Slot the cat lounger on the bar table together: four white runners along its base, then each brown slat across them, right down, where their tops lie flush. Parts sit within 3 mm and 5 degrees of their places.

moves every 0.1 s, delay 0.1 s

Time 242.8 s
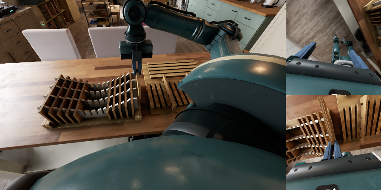C549 R488576344500600500599500511007e563542345 L402548238500600500570500572110e382516168 E454549

R446504491
R446509491e450498508
R447514491
R447513493
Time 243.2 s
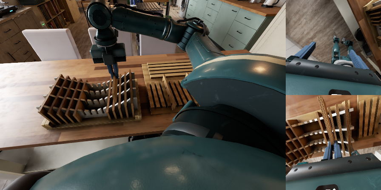C549 R465577341501600500599499511007e539542351 L402547238500600500570500572110e382515168 E454549

R448513492
R450513492
R454512493
R461511495
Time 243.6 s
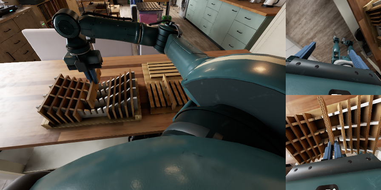C549 R443582337501600500599499511007e517543350 L402547238500600500570500572110e383515168 E454549

R470510496
R482509498
R492508500
R498505500
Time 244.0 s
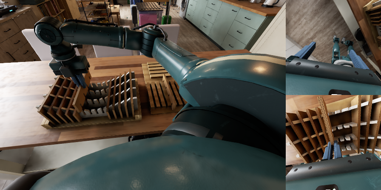C549 R432586336500600500599500511007e505545346 L402547238500600500570500572110e383515168 E454549

hold
hold
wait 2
R500505501
R500510501
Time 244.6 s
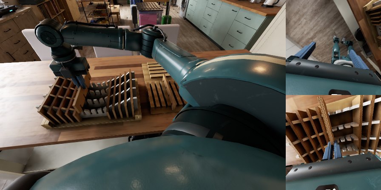C549 R432587336500600500599500512007e505545346 L402547238500600500570500572110e383515168 E454549

R500513501
R500513500
R501513500
R501512500
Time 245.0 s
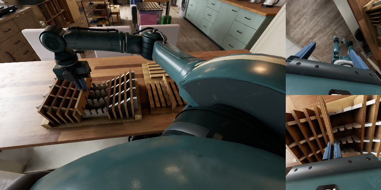C549 R432592336500600500599500511007e505548346 L402547238500600500570500572110e383515168 E454549

R500512500
R500513499
R500513499e502501500
R500513500e502501500
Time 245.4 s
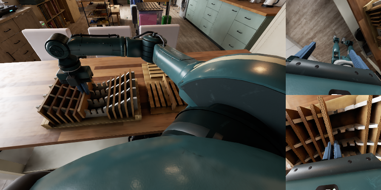C549 R432597336500600500599500511007e506550346 L402547238500600500570500572110e383515168 E454549

R501513501e501505499
R501514500
R501511500
R501509500
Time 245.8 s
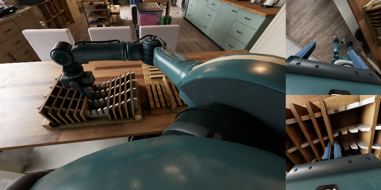C549 R432604336500600500599500511007e506553346 L402548238500600500570500572110e383516168 E454549

R501505500
hold
hold
R500500500500500500500
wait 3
R500500500500500500510
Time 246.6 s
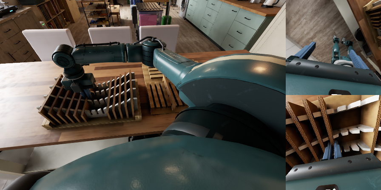C549 R432605336500600500599500511007e506554345 L402548238500600500570500572110e382516168 E454549

hold
hold
hold
R500498500
R500493500
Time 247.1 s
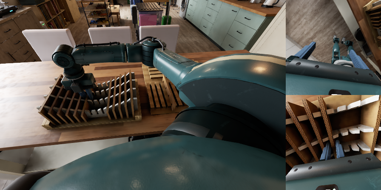C549 R432605336500600500599500511017e506554345 L402548238500600500570500572110e382516168 E454549

R501484500
R502470500
R509462501
R525467502
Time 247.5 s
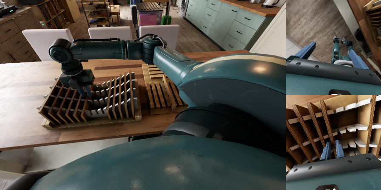C549 R432598336500600500599500511017e506551346 L402548238500600500570500572110e382516168 E454549

R541479504
R551488505
R555492505e552496508
R557493505e557493505
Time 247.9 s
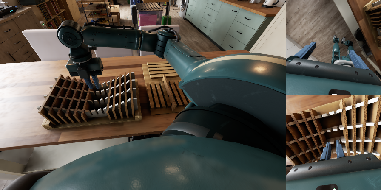C549 R447588337499600500599501511017e520547350 L402548238500600500570500572110e382516168 E454549

R557494505
R557494504
R557494504
R558497505
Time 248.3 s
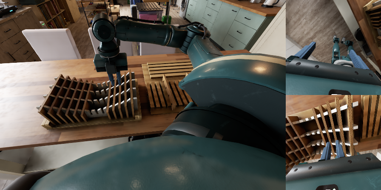C549 R471585339499600500599501511017e544544350 L402548238500600500570500572110e382516168 E454549

R558499505
R558501505
R557503505
R557505505
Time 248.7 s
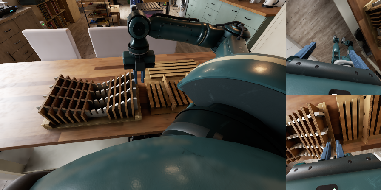C549 R499584341499600500599501511017e577540338 L402548238500600500570500572110e382516168 E454549

R557505505
R556506505
R556506505
R556506505500500499500e533487449
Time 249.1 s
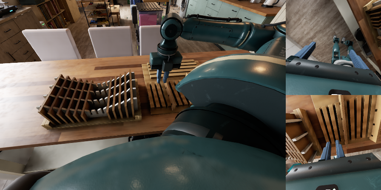C549 R520586343499600500599501511017e593535323 L402548238500600500570500572110e382516168 E454549

R557506505e528489448
R557506505e522492450
R557506505e516493454
R556506505e511494459
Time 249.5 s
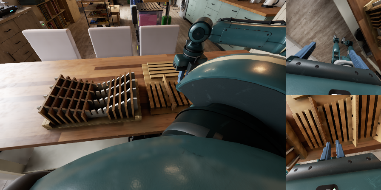C549 R545589345500600500599500511017e605531301 L402548238500600500570500572110e382516168 E454549

R557506505e508497463
R557505505
R556506504
R554506504
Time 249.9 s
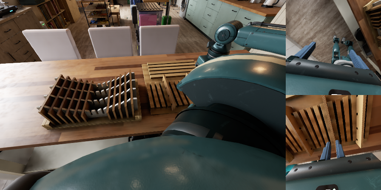C549 R569592347499600499599501511017e609529284 L402548238500600500570500572110e382516168 E454549

R548505504
R540504504e501503491
R530505503501500499500e501505493
R516507501
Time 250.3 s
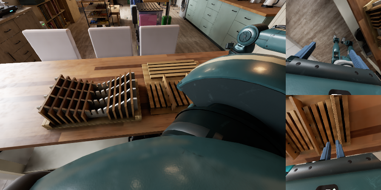C549 R589594349499600499599501511017e609529277 L402548238500600500570500572110e382516168 E454549

R507507501
hold
hold
hold
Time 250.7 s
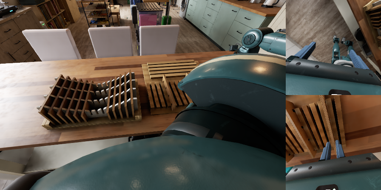C549 R594597349500600500599500511017e610530276 L402548238500600500570500572110e382516168 E454549

hold
hold
R499503504
R498506510
R497510516
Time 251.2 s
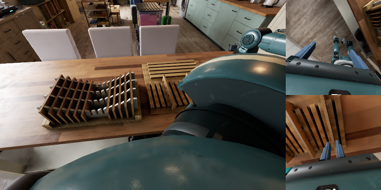C549 R594597350500600500599500511017e610530277 L402548238500600500570500572110e382516168 E454549

R497514519499500501500
R497517516
R498517511
R499514506
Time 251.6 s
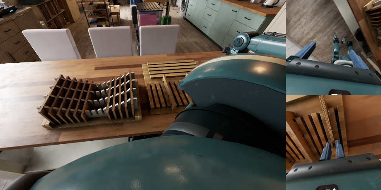C549 R593604357499600499599501511017e609532285 L402548238500600500570500572110e382516168 E454549

R500510503
hold
R500502500
hold
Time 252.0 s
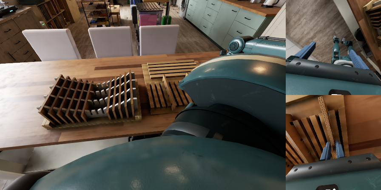C549 R592607358499600499599501511017e609533288 L402548238500600500570500572110e382516168 E454549

R500500499500500500483
hold
hold
hold
hold
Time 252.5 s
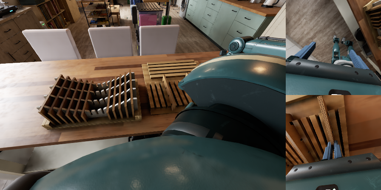C549 R592607358499600499599501511007e609533288 L402548238500600500570500572110e382516168 E454549

hold
R500494500
R500485501
R498473500e501498494
R493465499
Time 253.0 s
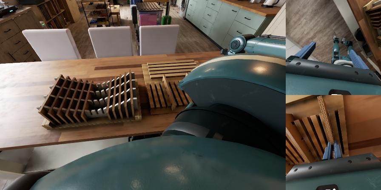C549 R592604358499600499599501511007e609532287 L402548238500600500570500572110e382516168 E454549

R478469497
R462479495
R451487493
R447490492
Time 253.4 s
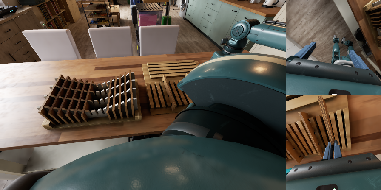C549 R583592357499600500599501511007e609530287 L402548238500600500570500572110e382516168 E454549

R446492492e496502519
R446492492e494503524
R446492492e492503528
R445492492e489504533
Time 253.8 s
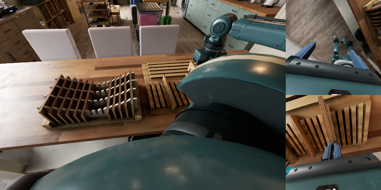C549 R561588354500600500599500511007e607530295 L402548238500600500570500572110e382516168 E454549

R446492492e486508537
R446492492
R446492493
R446492492
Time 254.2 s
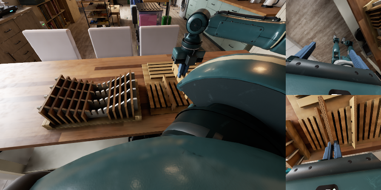C549 R538584350500600500599500511007e601533310 L402548238500600500570500572110e382516168 E454549

R446492492
R446492492
R446492492
R446492492
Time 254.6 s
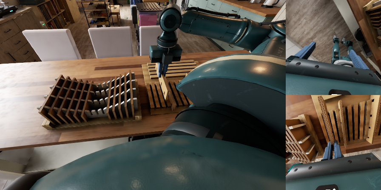C549 R515581347500600499599500512007e587537330 L402548238500600500570500572110e382516168 E454549

R446492492
R446492492
R446492492500500500500
R447495492e444502519
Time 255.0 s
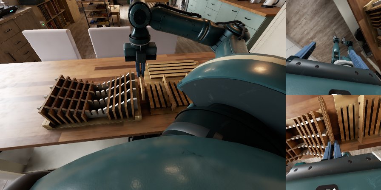C549 R491577344500600499599500511007e564542345 L402548238500600500570500572110e382516168 E454549

R448505492 Le500501500
R450514492e450507507
R453519493e454512503
R456521493e460510501
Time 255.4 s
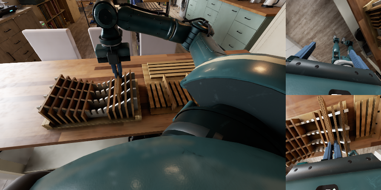C549 R469579341501600499599499511007e540544351 L402548238500600500570500572110e382516168 E454549

R463517495e467507499
R472513496
R484511498
R494510499
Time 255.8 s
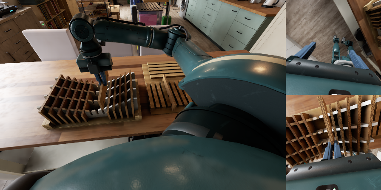C549 R453585338501600499599499511007e525547351 L402548238500600500570500572110e383516168 E454549

R499506500
hold
R500500500
hold
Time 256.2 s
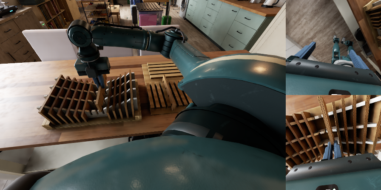C549 R451588338500600499599500511007e524548351 L402548238500600500570500572110e382516168 E454549

hold
R500504500
R499509500
R499513500
R500513500
R501513500
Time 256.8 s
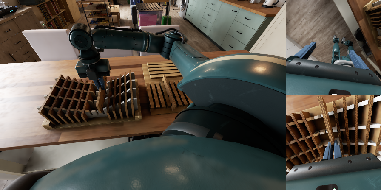C549 R451591338500600499599500511007e524550350 L402548238500600500570500572110e382516168 E454549

R500513500501500501500
R500513500
R500512500500500500500
R500512500
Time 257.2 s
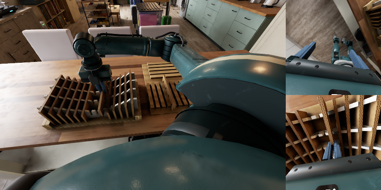C549 R451597338500600500599500511007e525552350 L402548238500600500570500572110e382516168 E454549

R500513500
R500513500
R500512500
R500511500
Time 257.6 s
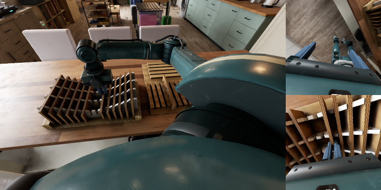C549 R451602338500600500599500511007e525555350 L402548238500600500570500572110e382516168 E454549

R500508500
R500504500
R500503500
hold
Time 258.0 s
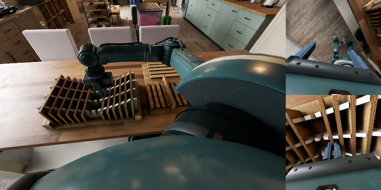C549 R451605338500600500599500511007e525556350 L402548238500600500570500572110e382516168 E454549

hold
R500500500
hold
hold
hold
R500500500500500500510
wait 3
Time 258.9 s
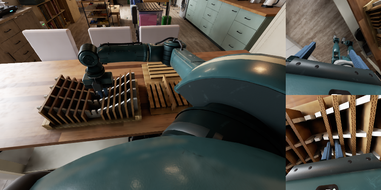C549 R451605338500600500599500511016e525556349 L402548238500600500570500572110e382516168 E454549

R500498500
R500494500
R500485500
R501472500
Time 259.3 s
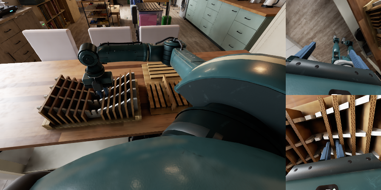C549 R451604338500600500599500511017e525556349 L402548238500600500570500572110e382516168 E454549

R507464501
R522467501
R537474501
R546481502
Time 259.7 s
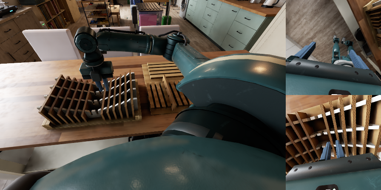C549 R455591338500600500599500511017e528551351 L402548238500600500570500572110e383516168 E454549

R551486502
R553491502
R554494502
R554498503
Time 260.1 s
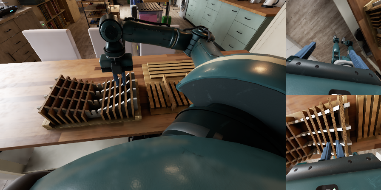C549 R476585339499600500599501511017e549547349 L402548238500600500570500572110e382516168 E454549

R554503502
R553507502
R553511502
R552515502
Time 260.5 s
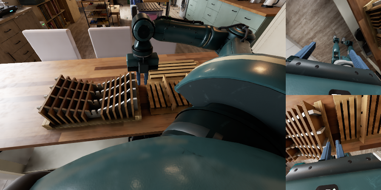C549 R499586340499600500599501511017e573542340 L402548238500600500570500572110e382516168 E454549

R549517502
R546517502e538483459
R541515502
R534513502
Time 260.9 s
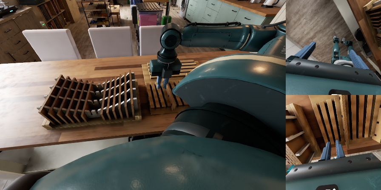C549 R520593340500600500599500511017e593534323 L402548238500600500570500572110e382516168 E454549

R524511501
R513509500
R505507500
R501504500
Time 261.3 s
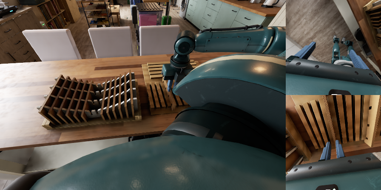C549 R531597341499600500599501511017e599530313 L402548238500600500570500572110e382516168 E454549

hold
hold
R500500500
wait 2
R500503505
R499506512501499500500
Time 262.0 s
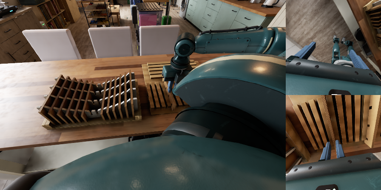C549 R531599341500600500599500511017e599530313 L402548238500600500570500572110e382516168 E454549

R499510519
R499513523
R499516518
R499517511
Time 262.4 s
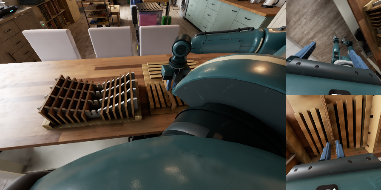C549 R531602348500600500599500512017e597531317 L402548238500600500570500572110e382516168 E454549

R499514506
R500510504
R500505502
R500502501
